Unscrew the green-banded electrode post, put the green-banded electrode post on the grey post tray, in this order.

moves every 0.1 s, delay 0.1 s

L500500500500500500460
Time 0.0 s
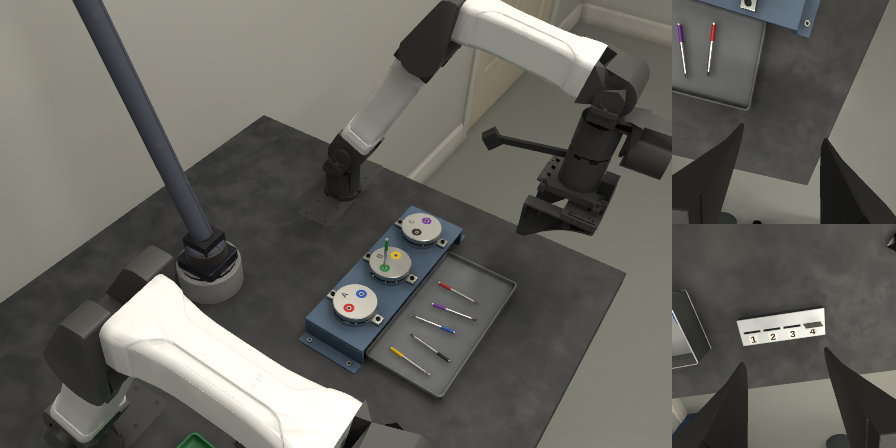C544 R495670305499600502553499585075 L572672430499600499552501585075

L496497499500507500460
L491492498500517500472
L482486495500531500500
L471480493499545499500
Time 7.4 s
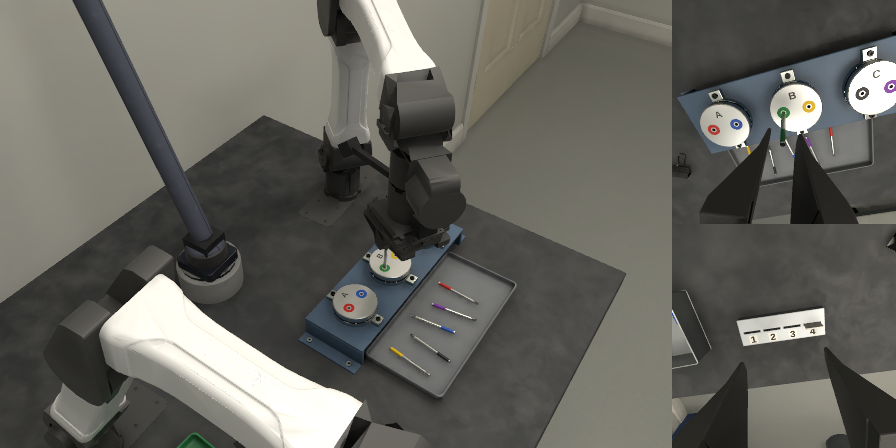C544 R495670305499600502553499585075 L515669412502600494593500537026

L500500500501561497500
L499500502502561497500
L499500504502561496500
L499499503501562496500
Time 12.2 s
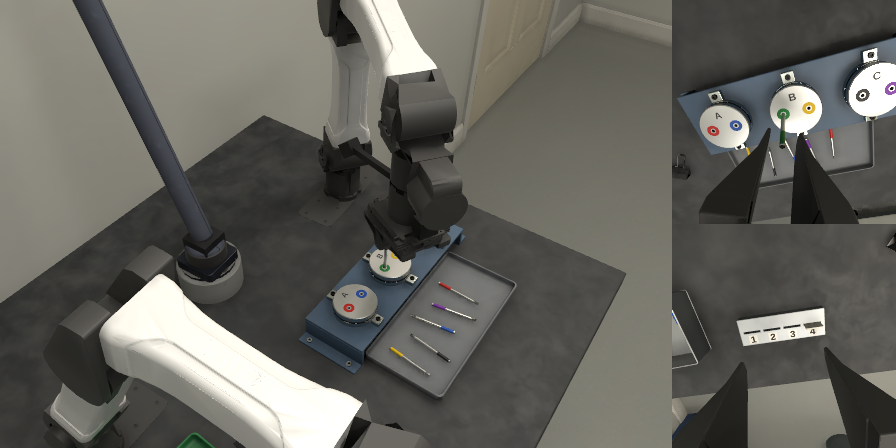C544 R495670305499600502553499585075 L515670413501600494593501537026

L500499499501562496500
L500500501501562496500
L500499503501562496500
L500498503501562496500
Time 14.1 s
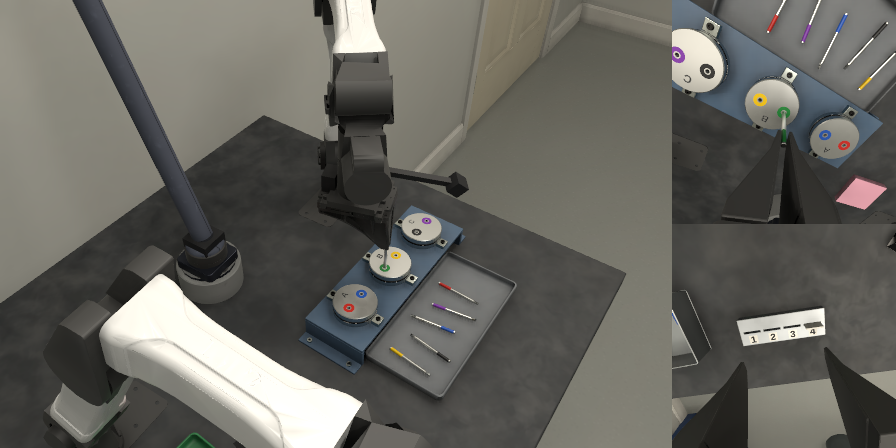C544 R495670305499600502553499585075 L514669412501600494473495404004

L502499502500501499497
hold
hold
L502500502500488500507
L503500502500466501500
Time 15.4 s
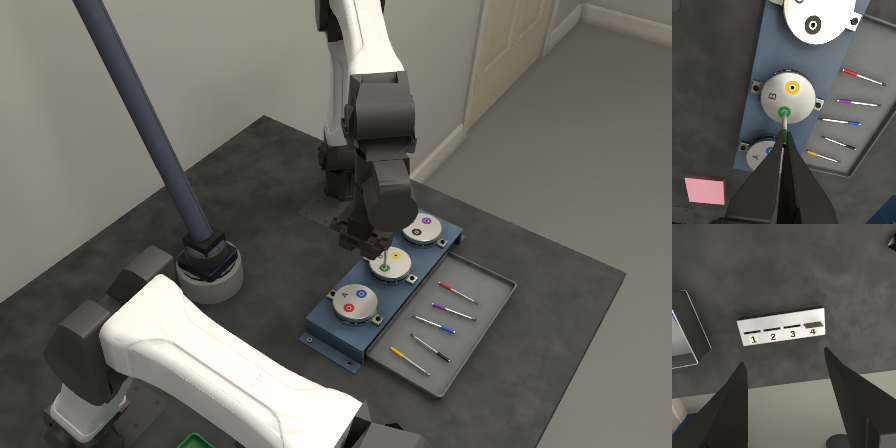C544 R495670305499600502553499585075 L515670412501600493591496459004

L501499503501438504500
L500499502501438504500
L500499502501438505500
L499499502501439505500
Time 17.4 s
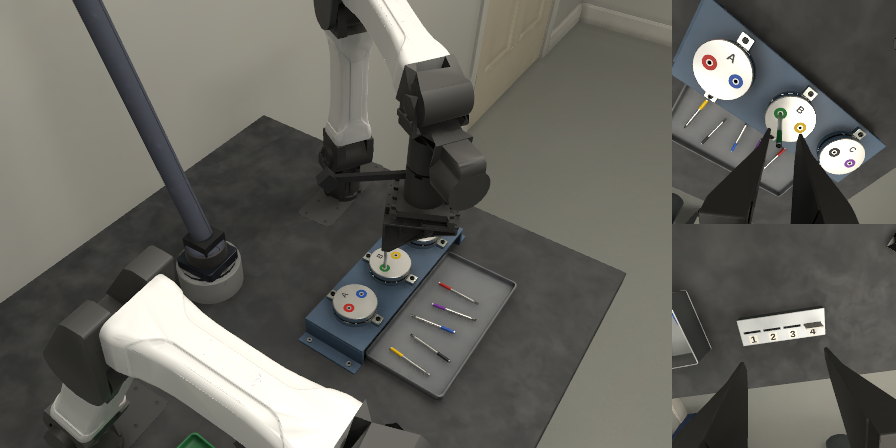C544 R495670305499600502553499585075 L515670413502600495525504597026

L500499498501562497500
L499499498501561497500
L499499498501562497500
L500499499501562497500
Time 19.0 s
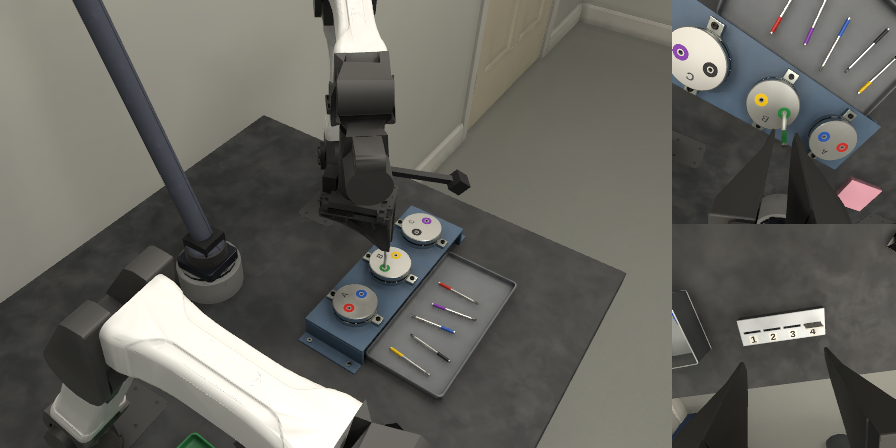C544 R495670305499600502553499585075 L515669412500600494474495404018

hold
hold
hold
L501500503500500499488
L501501502500497499500
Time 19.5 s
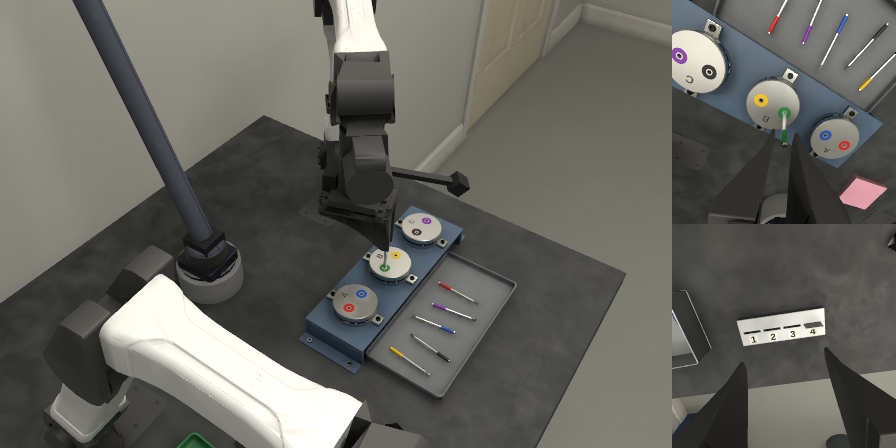C544 R495670305499600502553499585075 L515669412500600494473495404018

L502501502500477500500
L502501503500455502497
L503501503501441503500
L502501502501438503500
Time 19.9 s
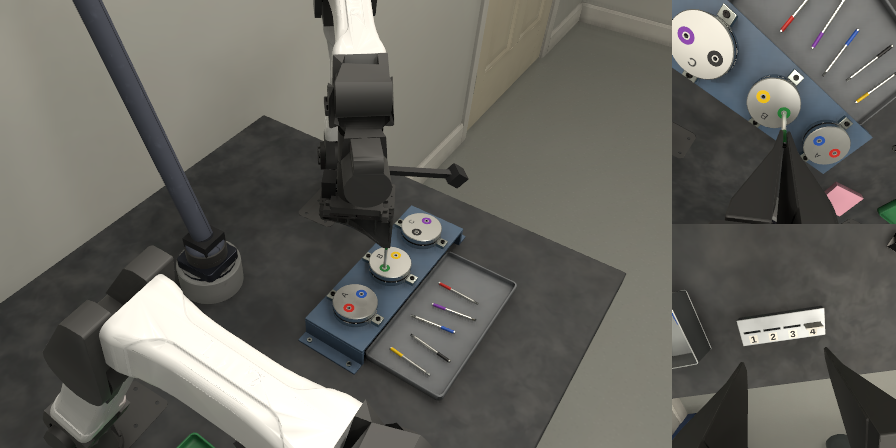C544 R495670305499600502553499585075 L515669412500600493501493400004

L502500502501438503507
L502500502501437503500
L502500502501437503500
L502500502501438503500
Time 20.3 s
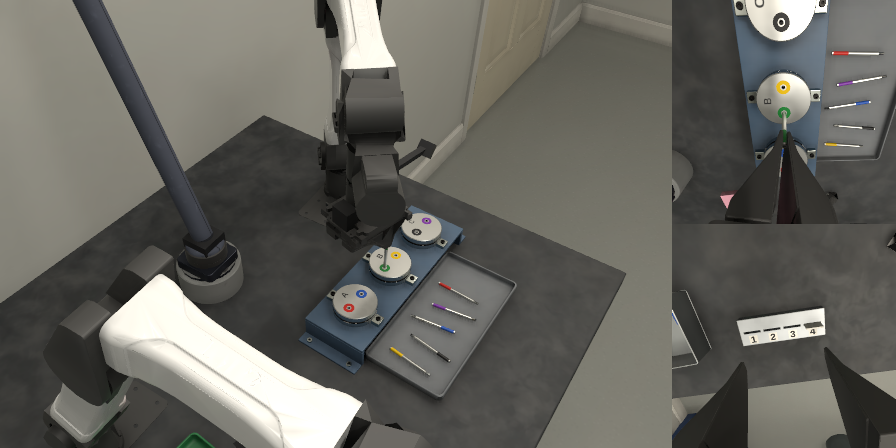C544 R495670305499600502553499585075 L515670412501600493574495433004

L501500501501437503500
L501500501501437503500
L501499501500437504500
L500499501500438504500
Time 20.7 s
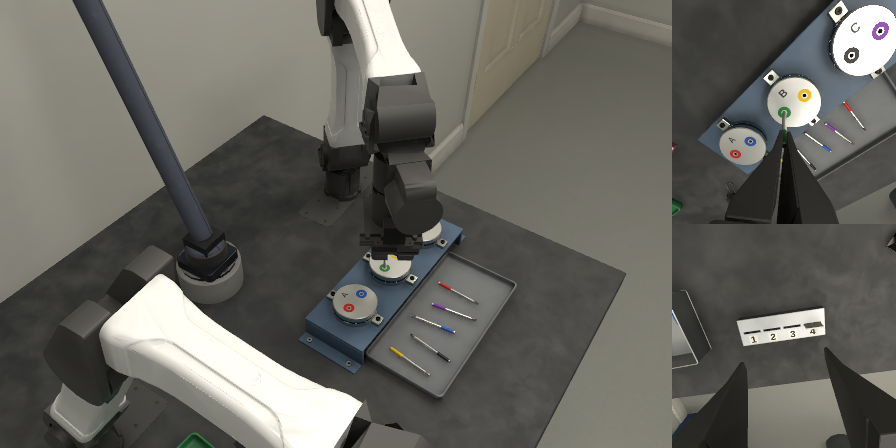C544 R495670305499600502553499585075 L515670412502600493599499511004

L500500501500438504500
L499500502500438505500
L499500501499438505500
L498500501499439504500
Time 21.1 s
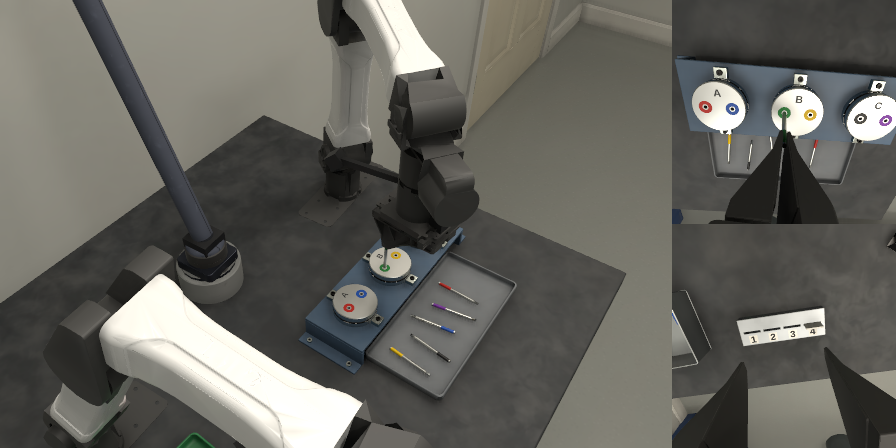C544 R495670305499600502553499585075 L516670412502600494558503581004

L498501501499439504500
L498501500498438505500
L498502500498438505500
L498503500498441505522
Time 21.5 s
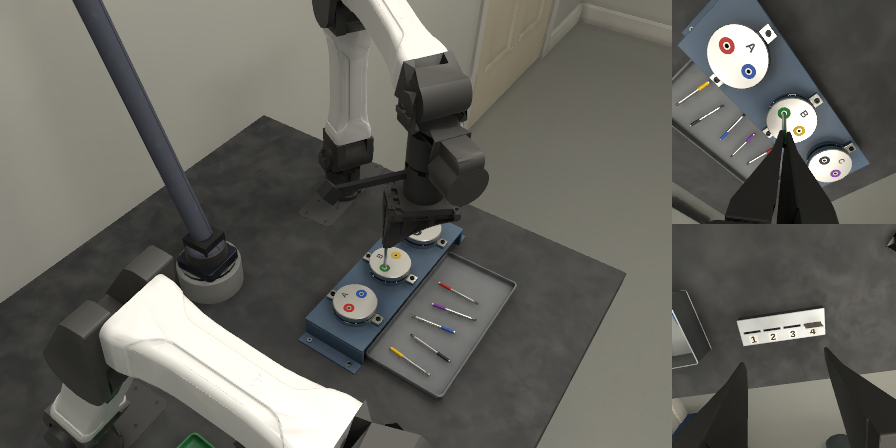C544 R495670305499600502553499585075 L516670412503600495480506598004

L499503500499461504500
L499502499499486502500
L498499498499519500500
L497498499500544499500
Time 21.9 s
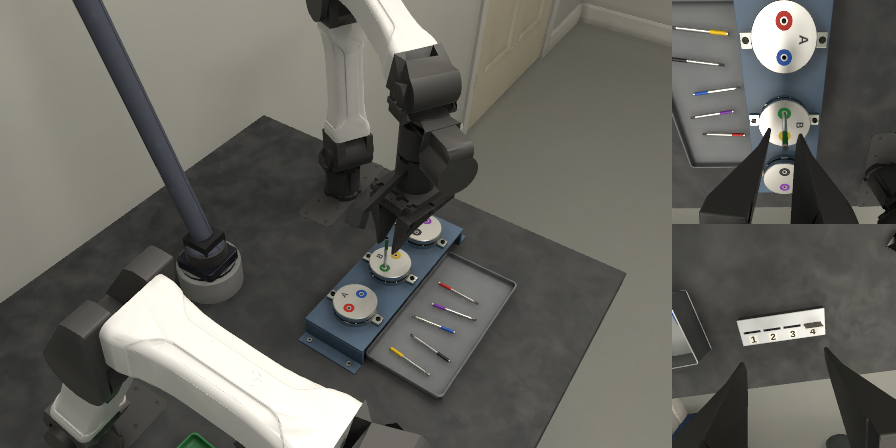C544 R495670305499600502553499585075 L516670412502600495432505573026

L498498498500558498500
L499497497500561498500
L499498497500561498500
L498498497500561498500
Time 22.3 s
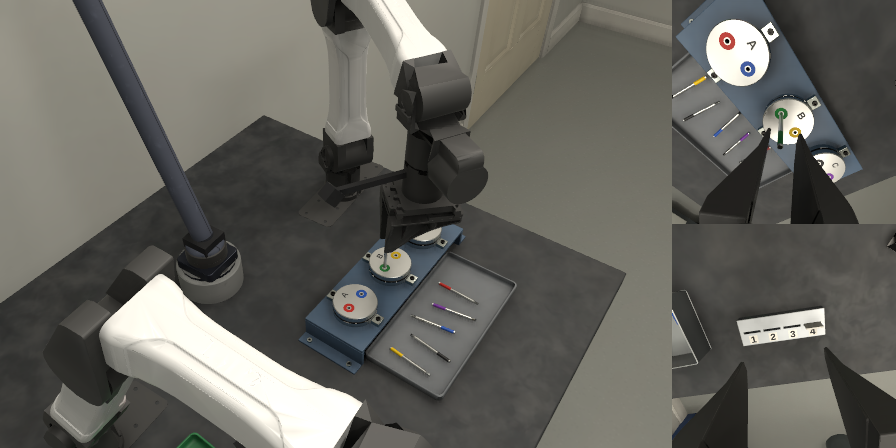C544 R495670305499600502553499585075 L516670413502600495494505600026

L498498498501562498500
L498498498501561497500
L498499498501563497500
L498499499501563497500
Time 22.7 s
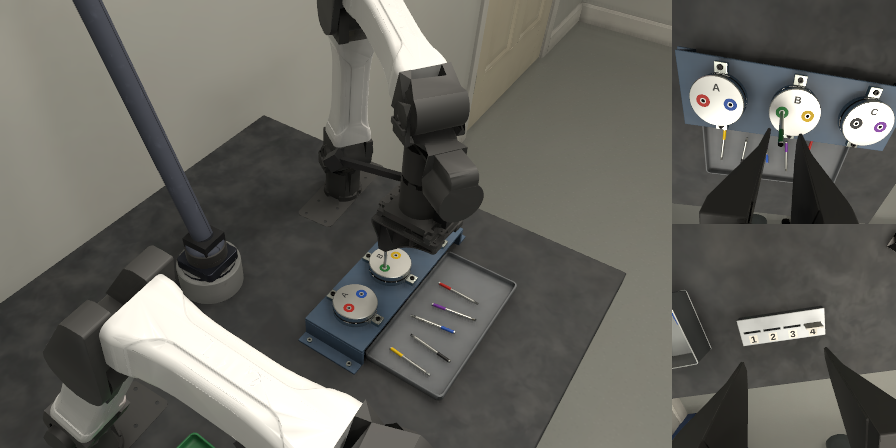C544 R495670305499600502553499585075 L516670413502600494569503572026

L499499499501561497500
L500499499501561497500
L500499500502561497500
L499499501502562496500
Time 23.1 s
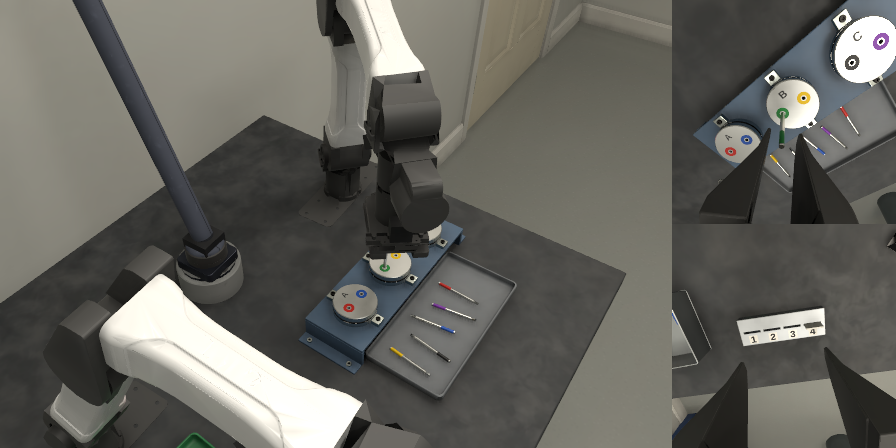C544 R495670305499600502553499585075 L515670412501600493600498496026

L498499503501562496500
L499498504501562496500
L500498503501561496500
L500498502501562496492
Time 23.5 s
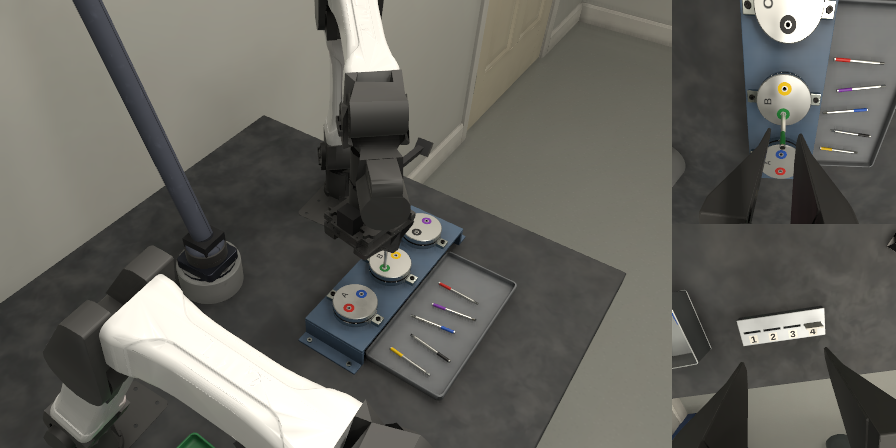C544 R495670305499600502553499585075 L515670412501600494564495423026

L501499503501562496500
L501499503500559496500
L500499503500539497500
L500500504501518498500
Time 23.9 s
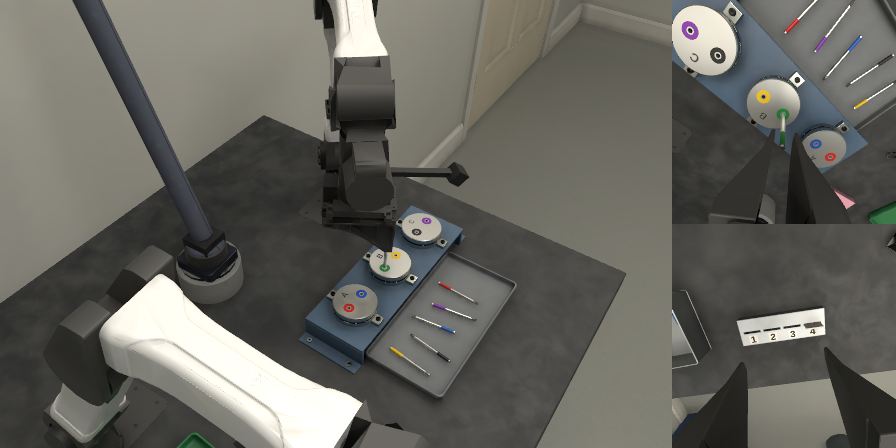C544 R495670305499600502553499585075 L515669412500600494488494401018

hold
hold
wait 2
L502500504501500499488
L502500504501496499500
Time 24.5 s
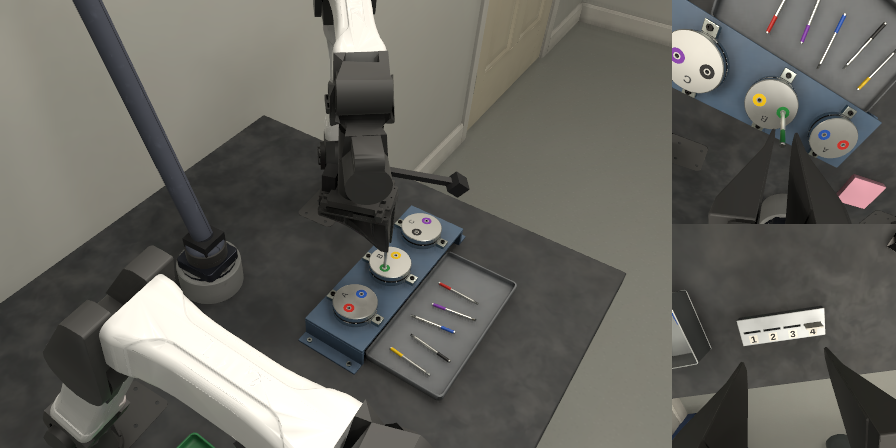C544 R495670305499600502553499585075 L514669412500600494473494404018

L502500504500477501500
L502500503500455502500
L503500503501442502500
L503500503501438502497
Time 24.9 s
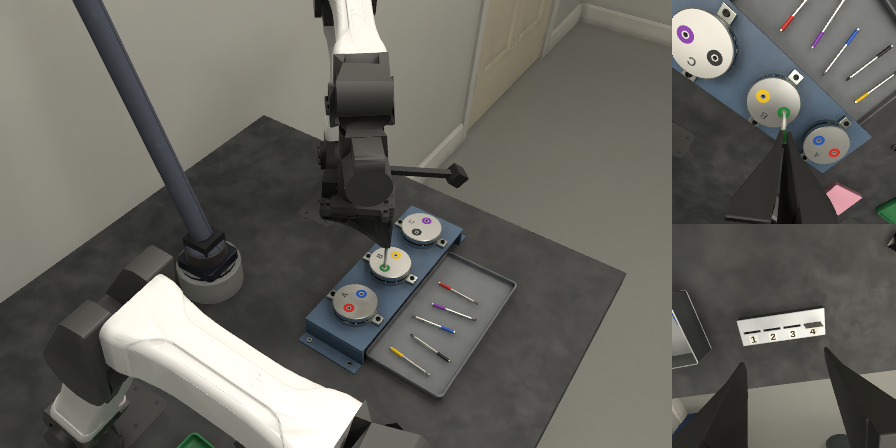C544 R495670305499600502553499585075 L514669412500600493501493400004

L502500503501438503500
L502500503501438503500
L502499503501437503507
L502499503501437504500
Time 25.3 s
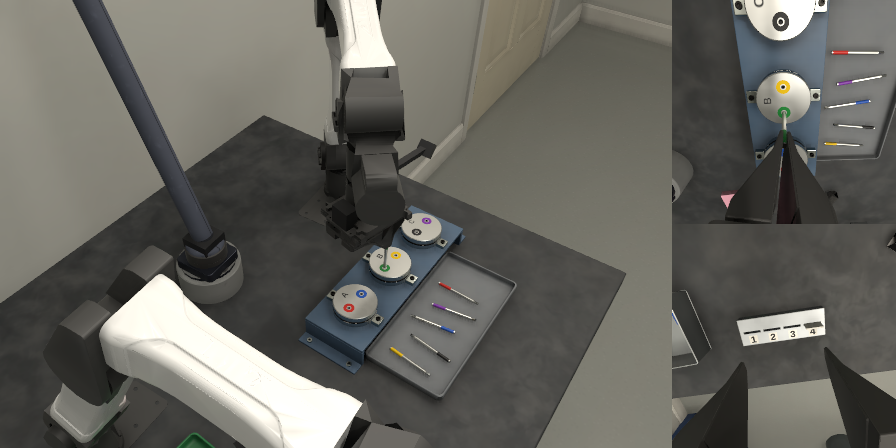C544 R495670305499600502553499585075 L515670412501600493574494433004

L502499502501437504500
L502499502501437504500
L501499502501438504500
L501499502501438504500
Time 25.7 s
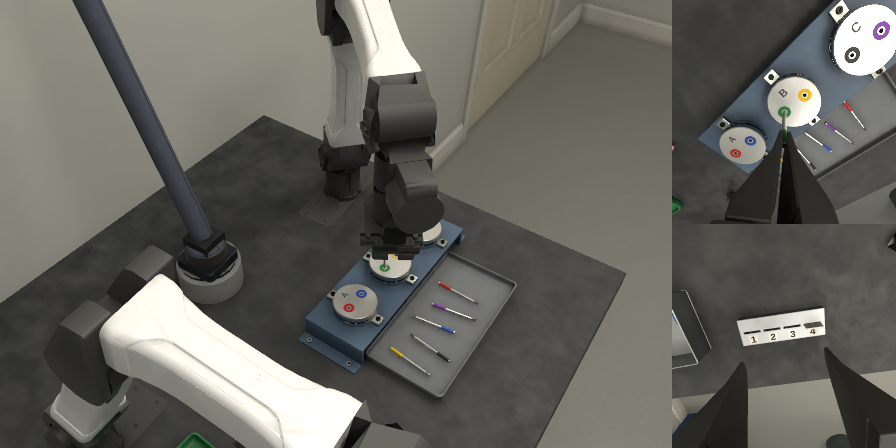C544 R495670305499600502553499585075 L515670412501600493599500511004

L500499502501439504500
L500499502501438504500
L499500502500438504500
L498500501499438504500
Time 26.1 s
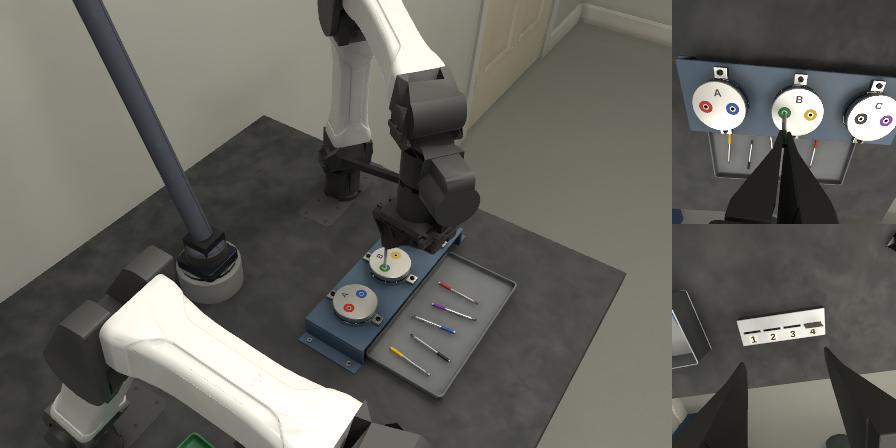C544 R495670305499600502553499585075 L516670412502600495559503581004

L498501501498438504500
L499501501498438504500
L499502500498438504500
L498502499499443504522
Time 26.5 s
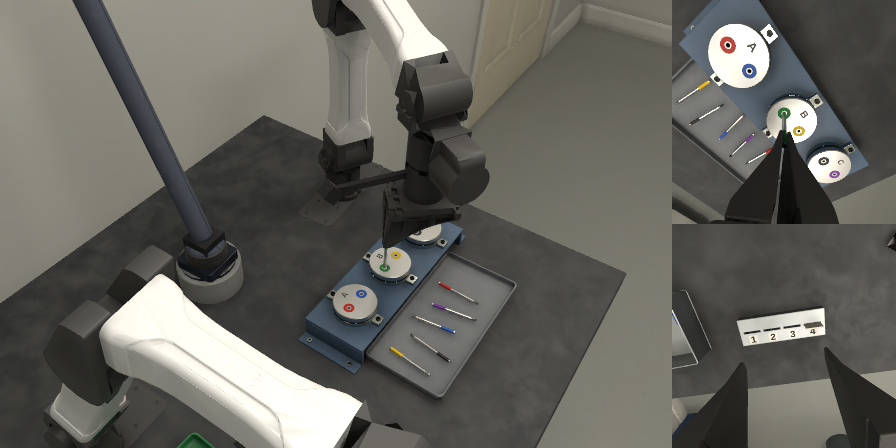C544 R495670305499600502553499585075 L516670412502600494478506597004

L499503500499462504500
L499502500500487502500
L498500500499519500500
L498498499499544498500
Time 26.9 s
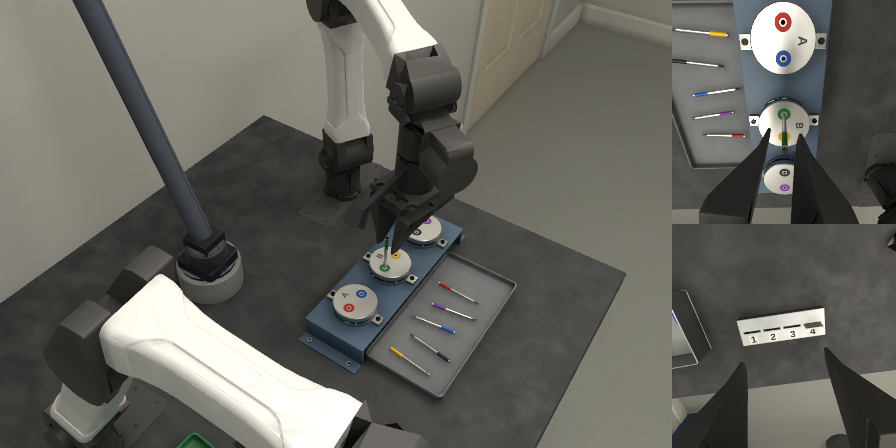C544 R495670305499600502553499585075 L516670412502600495433505574026

L499498497500558498500
L500497496500561497500
L500498497500561497500
L499498498500561497500
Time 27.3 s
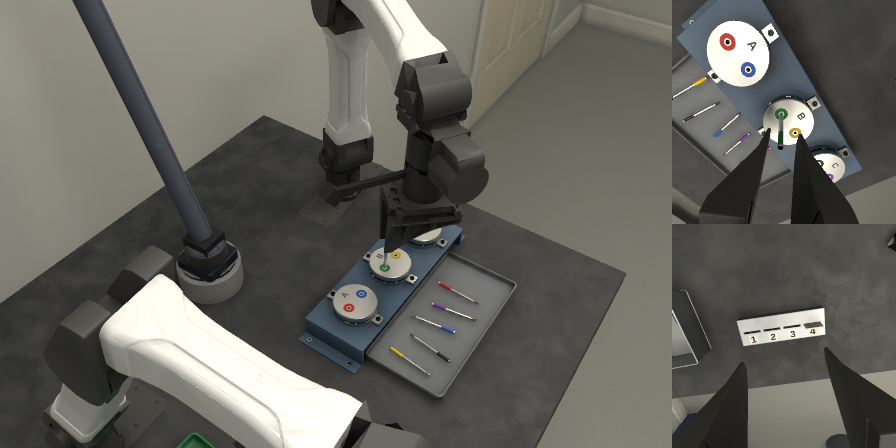C544 R495670305499600502553499585075 L516670413502600495494505600026

L500498498501561497500
L500498498501562497500
L500499498501562497500
L499499499501562497500
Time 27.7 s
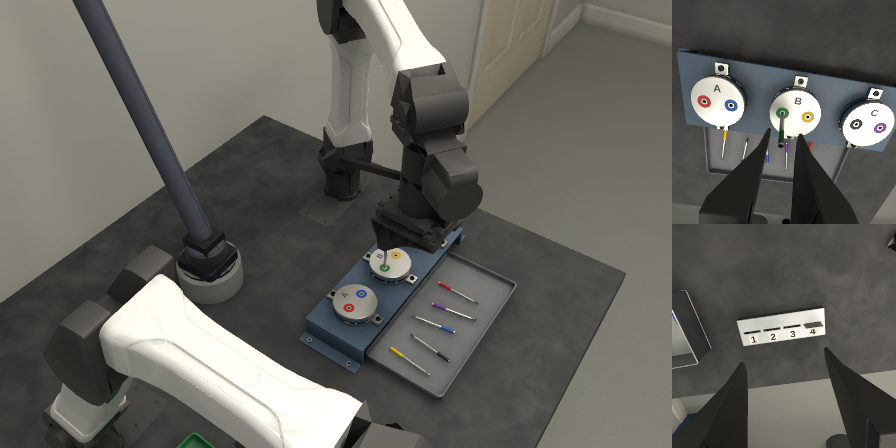C544 R495670305499600502553499585075 L516670413502600494569503572026

L499499500502562497500
L500499500502562496500
L500499499501562496500
L500499501501561496500
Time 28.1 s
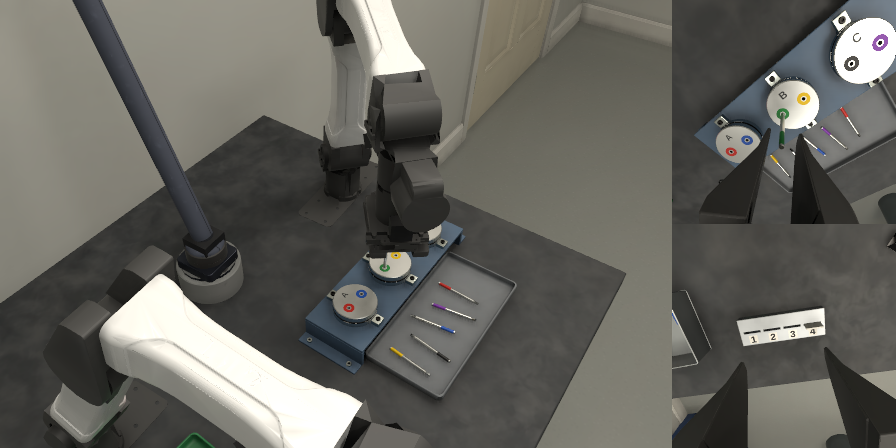C544 R495670305499600502553499585075 L515669413501600494600499496026

L500499503501562496500
L500498503501561496500
L500498502500562496500
L500498502500562495492
